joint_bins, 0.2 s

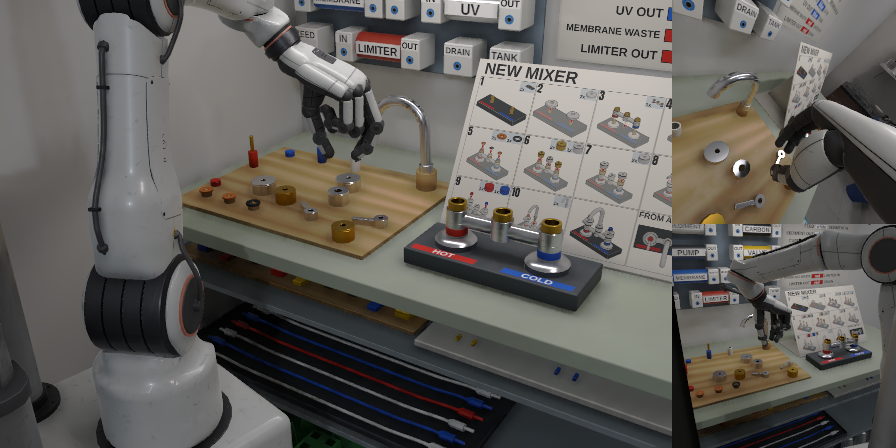R joints -37 8 99 -68 93 74, 556 195 133, 2 -4 -100, 59 -80 4, 31, tips 21 40 177, 34 93 178, 9 93 177, -14 57 94, -30 55 84. Torso joints 387. Base. Camera -274 -738 587, 59 68 -43, 74 -67 -4

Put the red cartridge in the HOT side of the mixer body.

121 126 131 133 109 120 59 128 128 128 128 128 128 128 128 128 128 128 128 128 128 128 128 128 128 128
